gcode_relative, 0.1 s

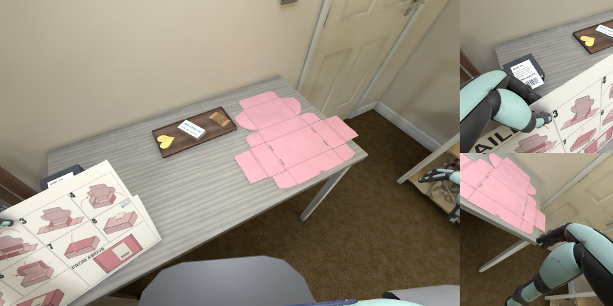R 247 -506 1032, 0 0 -100, 100 0 0, 81, tips 13 -10 103, 18 89 104, 3 90 105. L 268 452 1045, -8 -63 -77, -84 -37 39, 2, tips 14 -29 104, 18 -44 105, 3 -43 104. Base. Head -5 52. Camera 75 -6 1493, 59 -5 -80, -8 -100 0

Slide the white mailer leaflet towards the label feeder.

T2 G91 G1 X0.0 Y0.0 Z0.0 A0.0 B0.0 C0.0 S10.6
T2 M100 (thumb) -0.5 3.9 0.0
T2 M100 (index) 0.0 -5.4 0.0
T2 M100 (middle) 0.0 -5.5 0.5
